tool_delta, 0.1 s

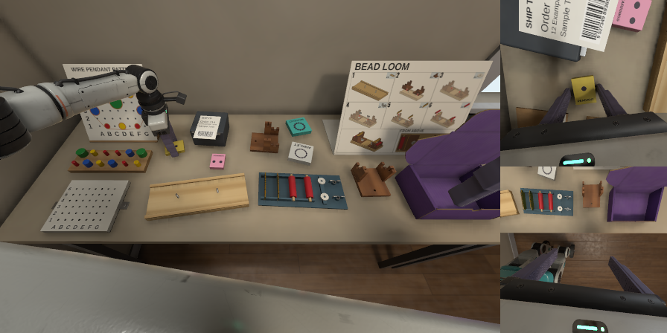R 352 232 109, 0 100 0, 99 0 -15, 128. L -281 536 474, 0 100 0, 28 0 -96, 66. Base. Head 8 55. Camera 1351, 0 81 58, 100 0 0

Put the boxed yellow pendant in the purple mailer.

L500500500501500500497
